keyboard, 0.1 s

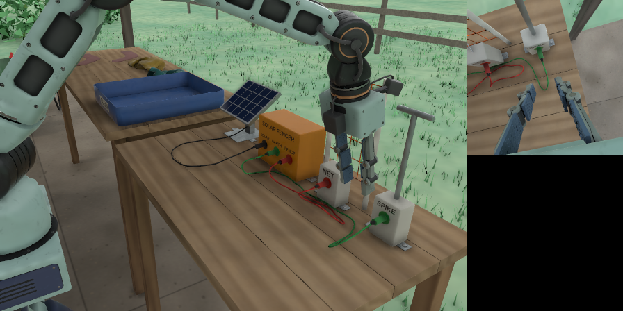R 238 362 648, 23 96 14, 51 0 -86, 42. Base. Camera 1415, 0 44 90, 100 0 0

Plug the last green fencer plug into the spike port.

> a3 r4 s1
